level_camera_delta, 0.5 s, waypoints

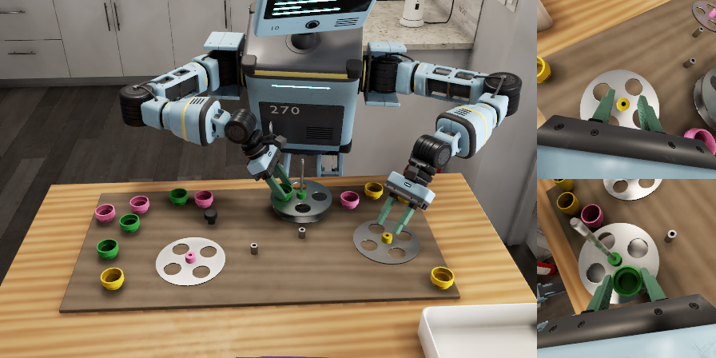R 37 842 1171, 53 83 -15, -28 1 -96, 48. L 294 852 1029, -50 74 -45, -68 -1 74, 40. Base. Camera 920, 0 57 82, 100 1 0

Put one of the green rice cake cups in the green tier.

R497513502496500485515 L500500500 B500500500
